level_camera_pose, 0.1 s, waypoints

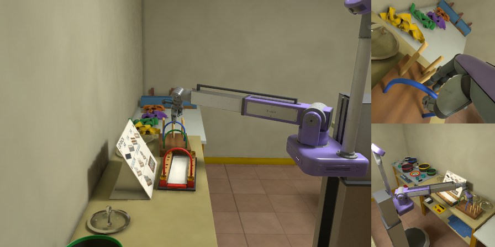R -58 641 2134, 0 100 0, -10 0 100, 18, tips 15 31 122, 24 65 123, 6 64 123, -9 31 78, -18 32 70. Base. Camera 1659, 1 29 96, 100 -2 0
R485660783500600500490500600018t500500500i500500500m500500500r500500500l500500500 B500500500

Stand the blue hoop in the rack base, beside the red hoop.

R485660783500600501492499600011t500505500i500497500m500495500 B500499500
